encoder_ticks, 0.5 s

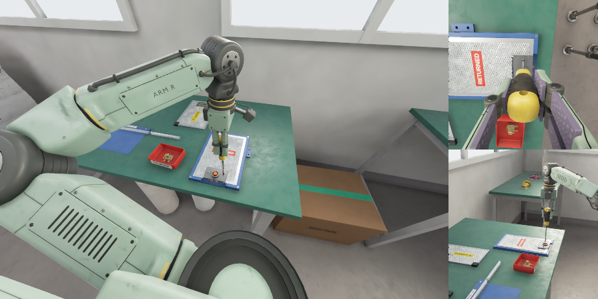R joints -85 110 64 122 -122 -99 -135, 558 100 190, 0 0 -100, -100 0 0, 31. Torso joints 560. Base. Head 13 47. Camera 234 18 530, 67 16 -73, 23 -97 0
1082,3304,2774,3439,664,918,512,31,560,0,0,2048,2199,2581

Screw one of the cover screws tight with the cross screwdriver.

1109,3261,2762,3441,691,881,1096,22,560,0,0,2048,2199,2581
